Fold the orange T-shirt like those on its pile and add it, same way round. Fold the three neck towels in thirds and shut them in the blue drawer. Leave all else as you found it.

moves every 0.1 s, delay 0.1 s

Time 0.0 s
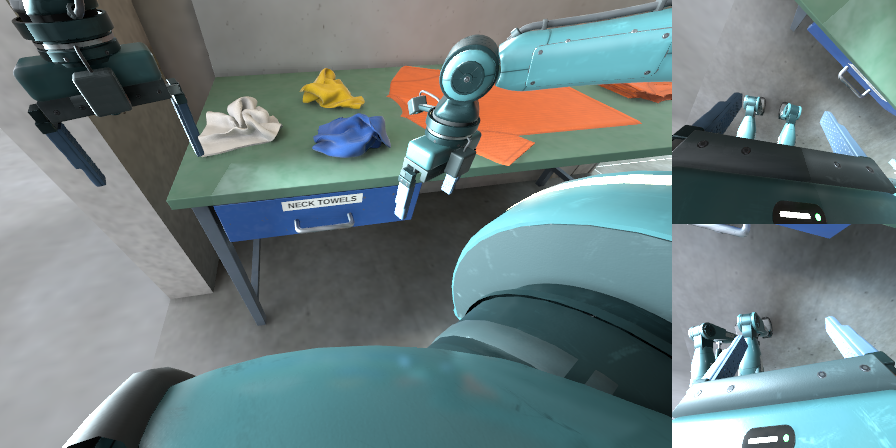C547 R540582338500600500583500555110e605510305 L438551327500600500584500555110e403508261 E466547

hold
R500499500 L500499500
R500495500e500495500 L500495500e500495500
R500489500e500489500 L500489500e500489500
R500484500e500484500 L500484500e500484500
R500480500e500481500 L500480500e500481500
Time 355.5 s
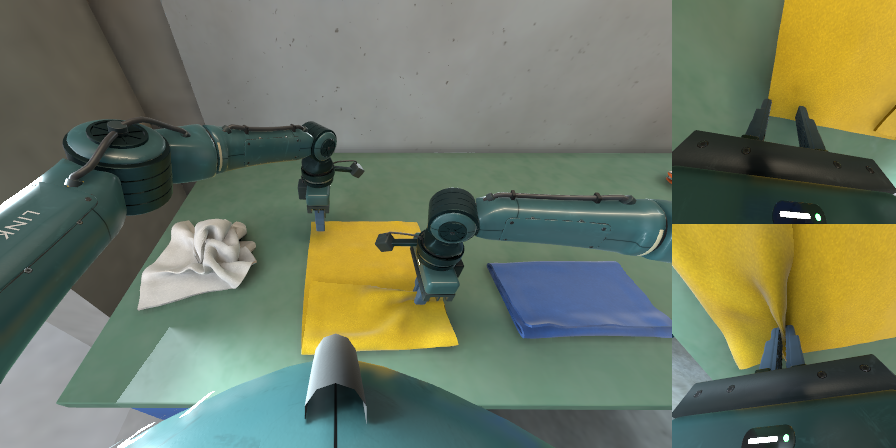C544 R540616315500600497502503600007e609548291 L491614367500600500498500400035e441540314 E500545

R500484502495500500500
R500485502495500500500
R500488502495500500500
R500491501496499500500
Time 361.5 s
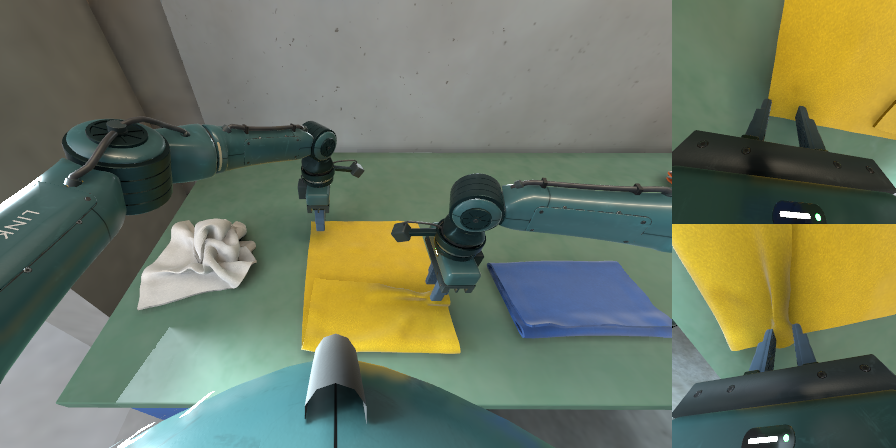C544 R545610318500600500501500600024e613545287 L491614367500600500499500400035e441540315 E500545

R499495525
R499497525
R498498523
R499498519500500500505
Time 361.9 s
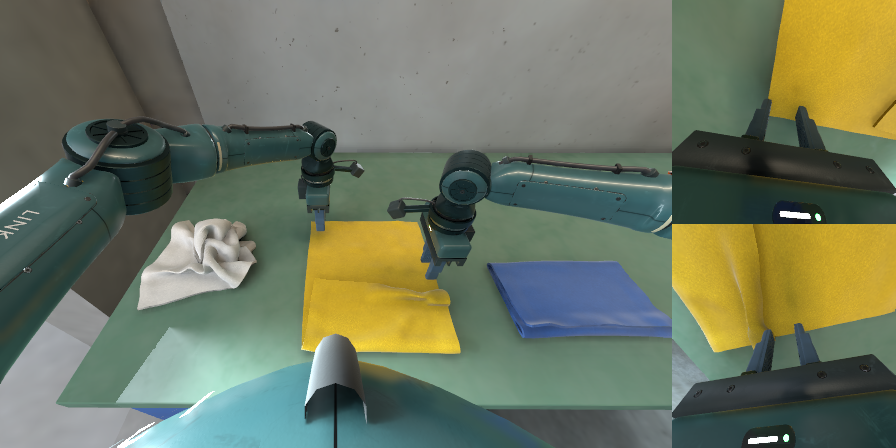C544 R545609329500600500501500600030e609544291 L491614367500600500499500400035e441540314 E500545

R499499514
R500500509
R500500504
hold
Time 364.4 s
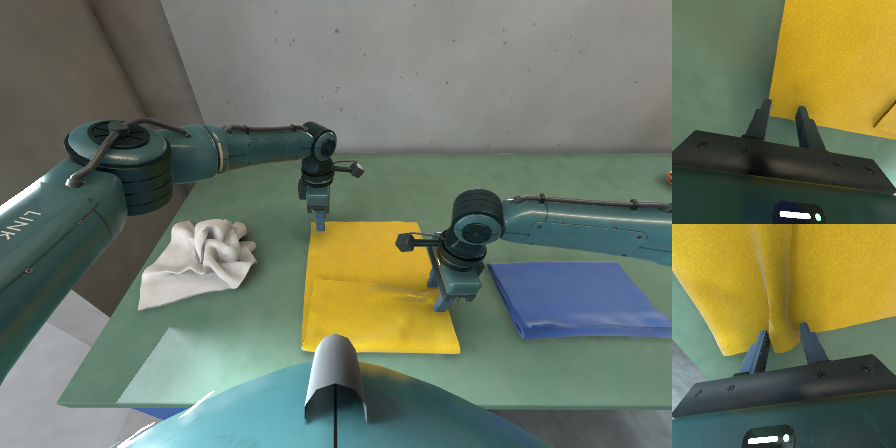C544 R548617315500600500502500600037e615548285 L491615367500600500499500400035e442540314 E500545

R500500501500500500490
R500500501500500500490
R500500500500500500496
hold
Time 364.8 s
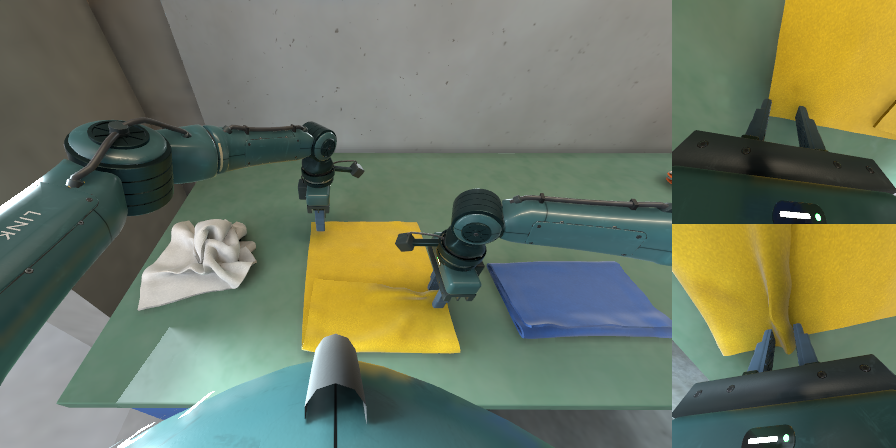C544 R548617316500600500502500600027e615548285 L491615367500600500498500400035e442540314 E500545

hold
hold
R500500500500500500490
hold
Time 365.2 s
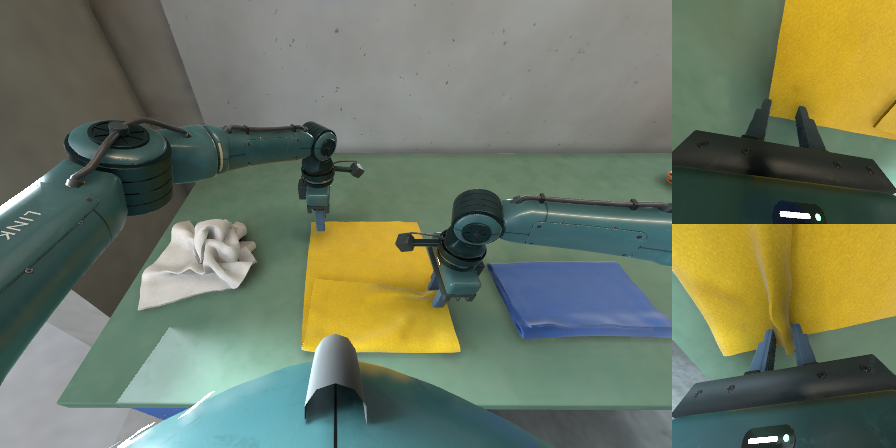C544 R548617316500600500502500600020e615548285 L491615367500600500498500400035e442540314 E500545

R500500500500500500497
hold
R500500500500500500494
R500500500500500500494
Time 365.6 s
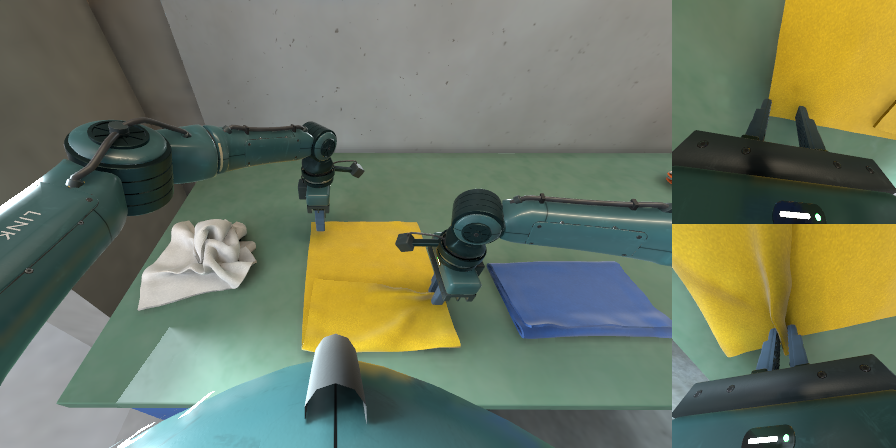C544 R548617316500600500502500600008e615548285 L491615367500600500498500400035e442540314 E500545

hold
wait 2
R500500500500500500490
hold
hold
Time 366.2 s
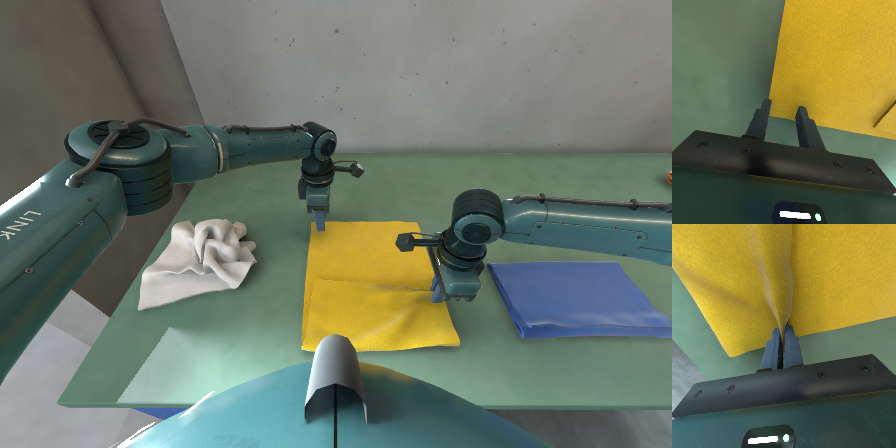C544 R548617316500600500502500600005e615548285 L491615367500600500499500400035e442540314 E500545

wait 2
R500498501
R500495501
R500492502
R500491503
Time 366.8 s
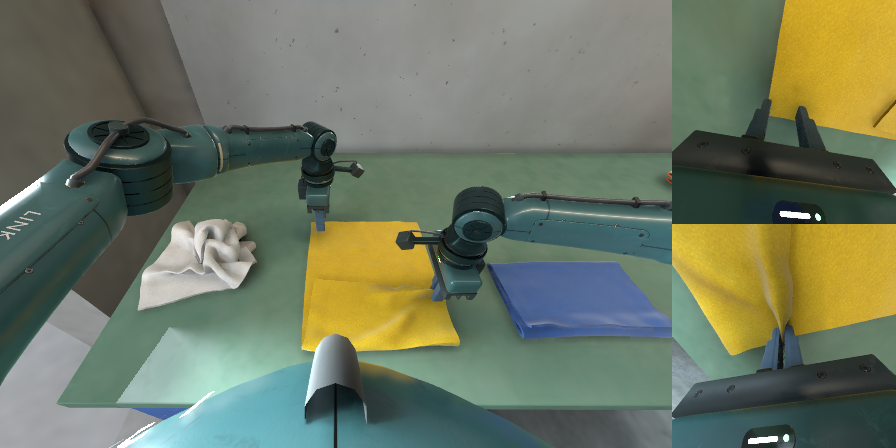C544 R548616316500600500502499600005e615547285 L491615367500600500499500400035e442540314 E500545

R500492507
R499493512501500500500
R499496515502499500500
R499500515504499500500
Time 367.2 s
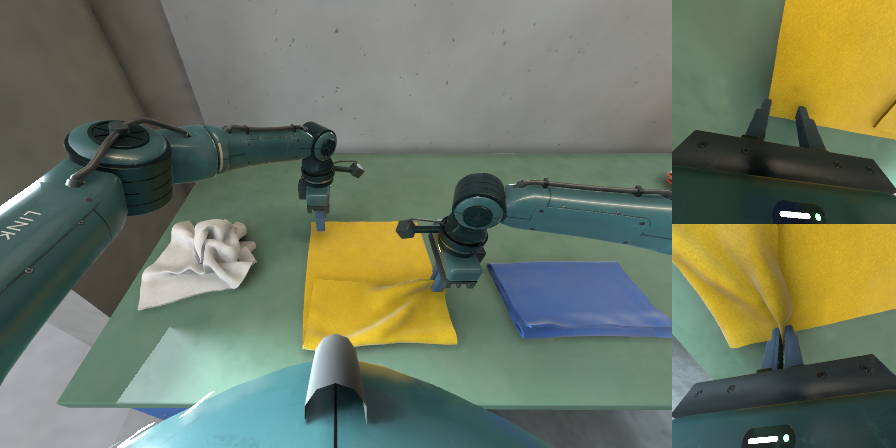C544 R548612320500600501502499600005e615546286 L491615367500600500499500400035e441540314 E500545

R499502516505500500500
R499502516505500500500e498498503
R499504514505500500500e498497503
R499505510505500500500e499502501
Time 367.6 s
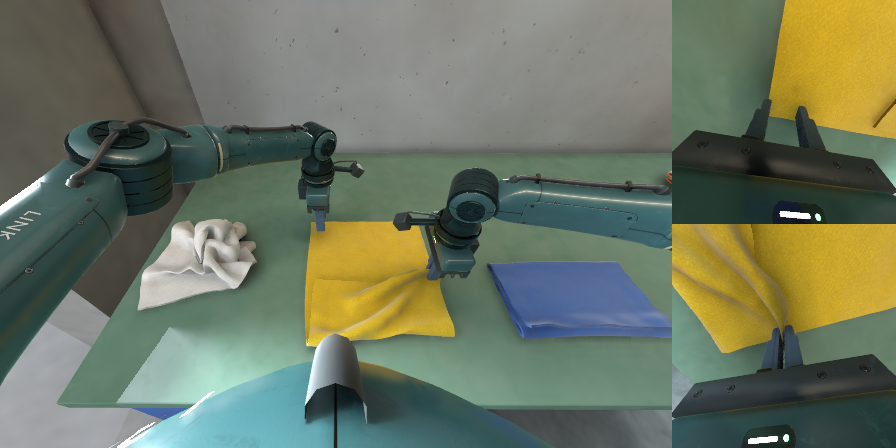C544 R547613327500600509501491600005e613545288 L491615367500600500498500400035e442540314 E500545

R500505507505500500500e501502499
R500505504504500500500
hold
R500501500
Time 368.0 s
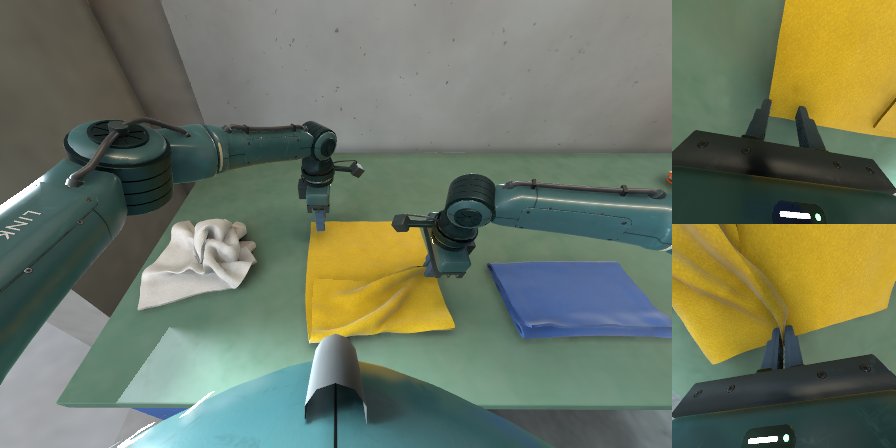C544 R547615329500599514501486599005e613546288 L491614367500600500498500400035e441540314 E500545

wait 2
R500498500501500500500
R500496499
R500493498502500500500
R500491497503500500500
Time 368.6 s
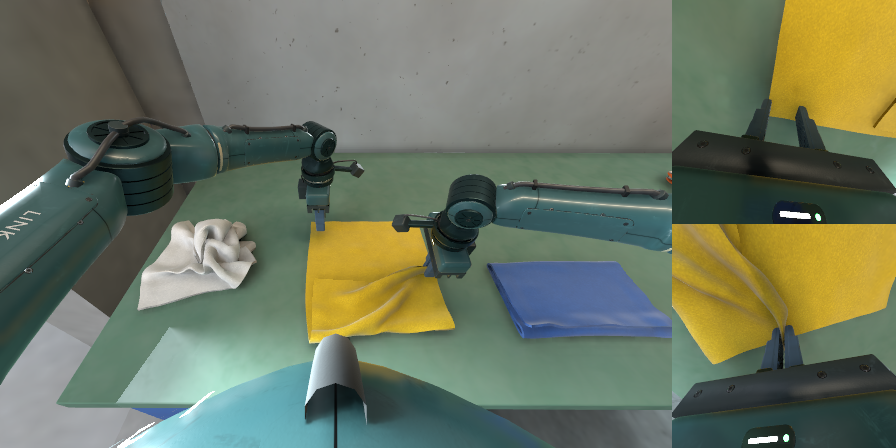C544 R547614329500599514501486599005e613546287 L491614367500600500499500400035e441540314 E500545

R500488496503500500500
R500487496503500500500
R500488497503500500500
R500490497
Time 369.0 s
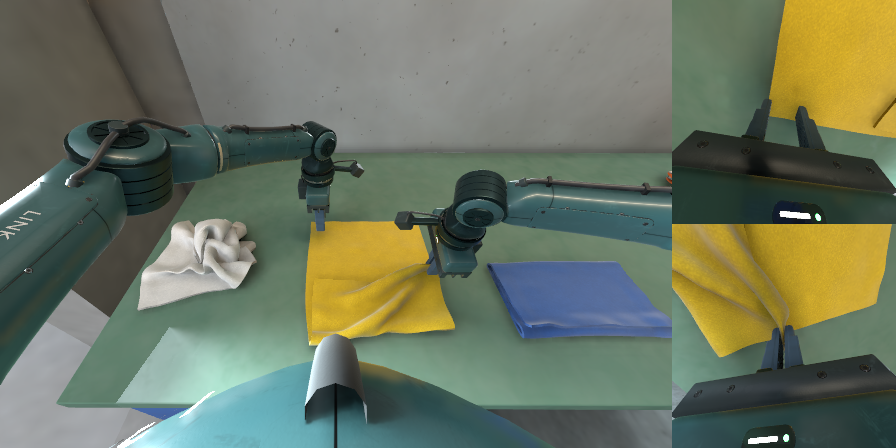C544 R547609327500598519501481598005e615544285 L491614367500600500499500400035e441540314 E500545

R500492497502501500500
R500494499
hold
hold
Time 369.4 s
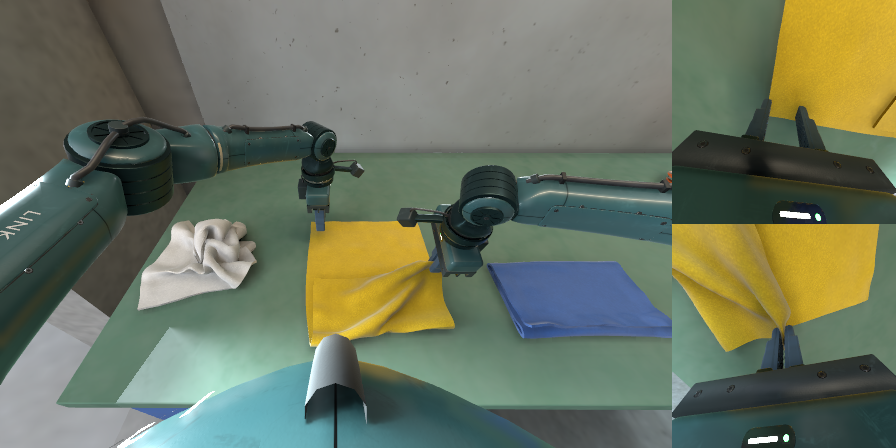C544 R547606326500598521502479598005e616543285 L491614367500600500499500400035e441540314 E500545

hold
R500502500499500500500
R500505501497500500500
R500508501495499500500
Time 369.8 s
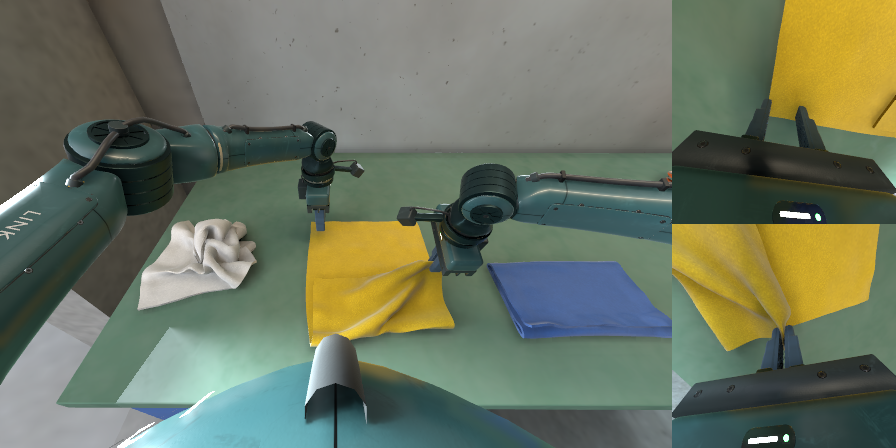C544 R547606326500598519502481598005e615543285 L491614367500600500498500400035e441540314 E500545

R500510502493499500500
R500512502491500500500
R500514502489500500500
R500514502488500500500
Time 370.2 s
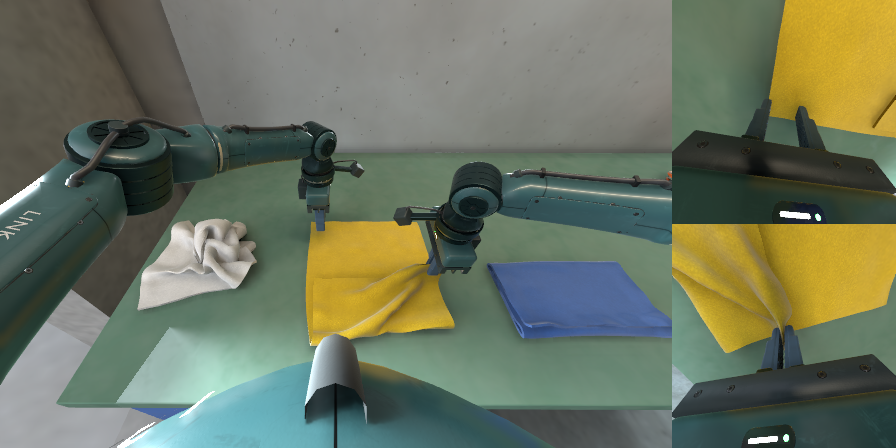C544 R547612327500600506501494600005e612545288 L491614367500600500499500400035e441540314 E500545

R500514501487500500500
R500513501489500500500
R500510501491500500500
R500507500493500500500
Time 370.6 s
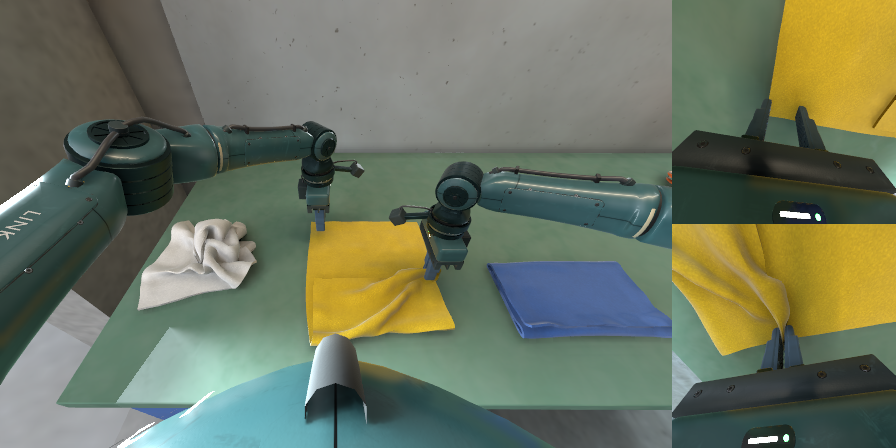C544 R547617328500599489501511599005e608548292 L491614367500600500499500400035e441540314 E500545

R500505500495500500500
R499503500497500500500
hold
R500501499
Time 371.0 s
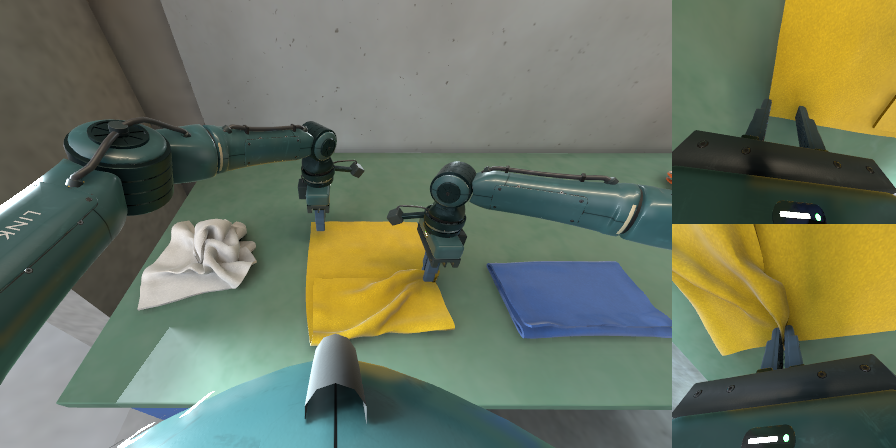C544 R547618328500599484501516599005e607549293 L491614367500600500499500400035e441540315 E500545

hold
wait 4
R500501500500500500510
R500500498501500500508
R500500496503500500511
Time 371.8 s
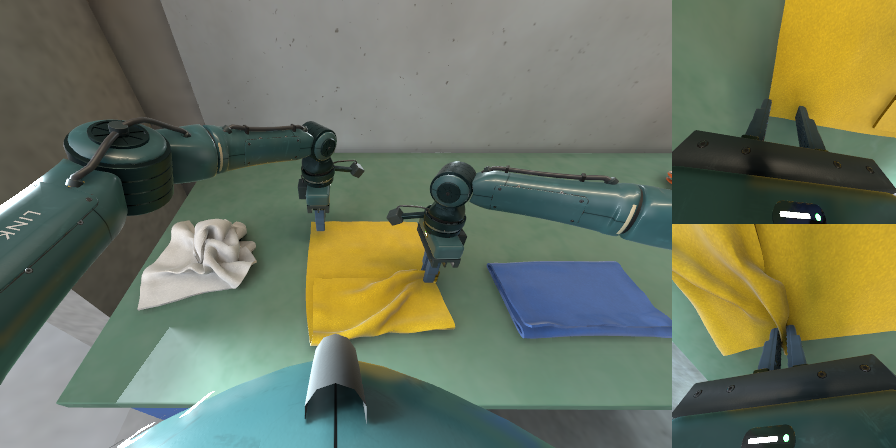C544 R547618328500599485501515599014e607549293 L491615367500600500499500400035e441540314 E500545

R501500496504500500500
R501500496504500500515
R500499496504500500500
R500499496504500500508
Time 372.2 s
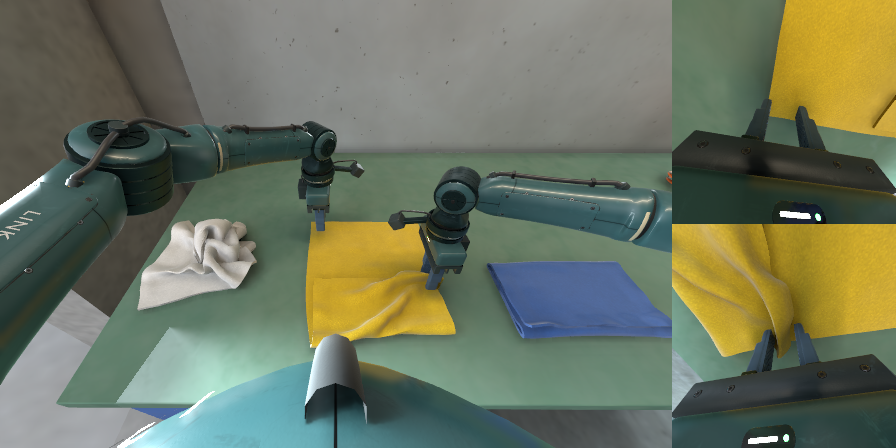C544 R547618326500600490501510600029e609548291 L491614367500600500498500400035e441540314 E500545

R500500496503500500500
R500501495501500500508
R500501495
R500501496500500500508
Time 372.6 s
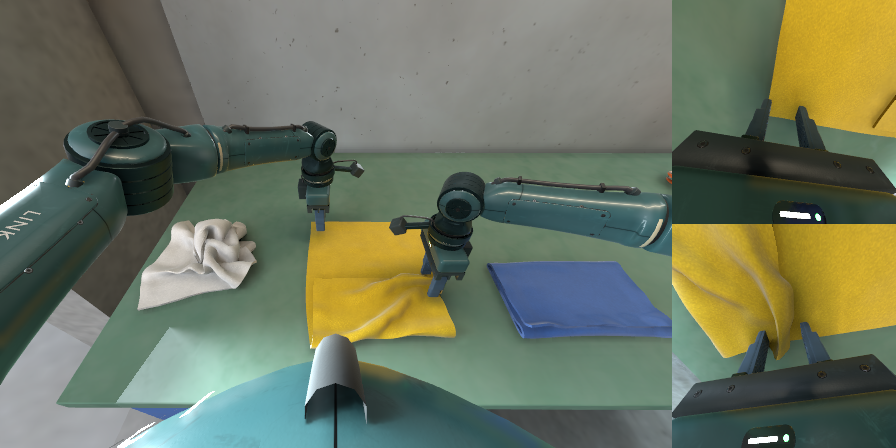C544 R547618323500600494501506600045e611548289 L491614367500600500499500400035e441540314 E500545

R500501496
R500501495
hold
hold
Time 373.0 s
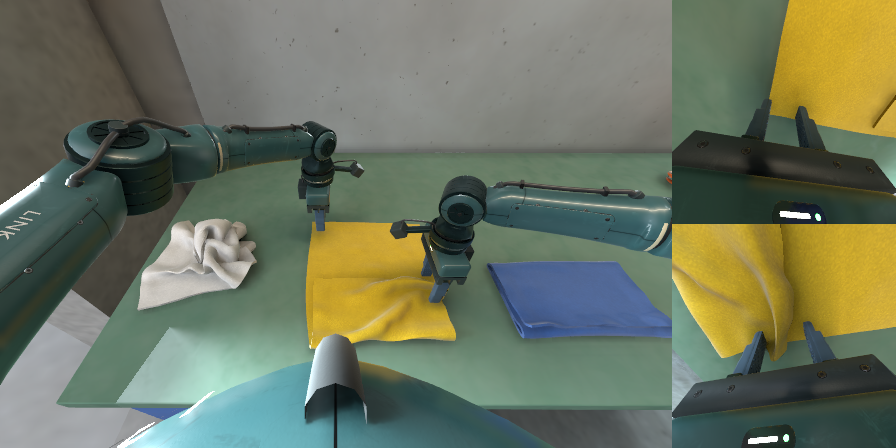C544 R547618322500600494501506600053e611548289 L491614367500600500499500400035e441540314 E500545

hold
R500497500
R500493500
R500488500
R500485501500500500492
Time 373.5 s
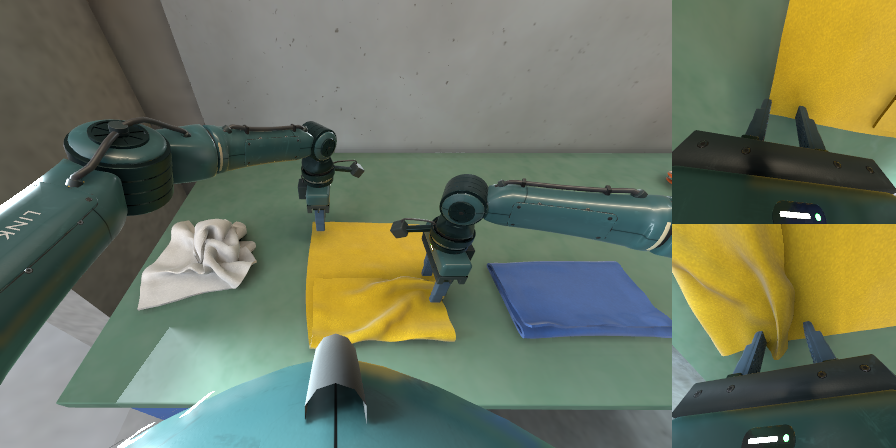C544 R547617322500600494501506600053e611548289 L491614367500600500499500400035e441540314 E500545

R499485507502500500500
R498487514503501500492
R497490519503501500500
R496493521503500500500
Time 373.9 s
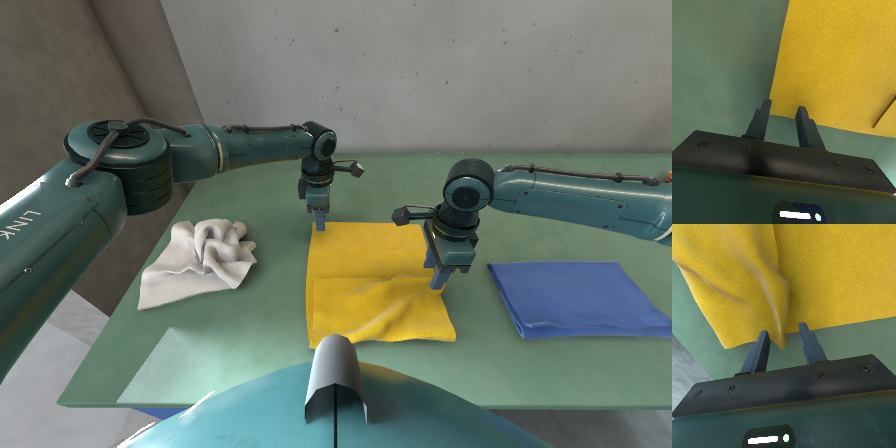C544 R547611325500600496502504600039e611546289 L491614367500600500499500400035e441540314 E500545

R497496520
R498498517501500501496
R498499513501500501500
R499500509501500500500
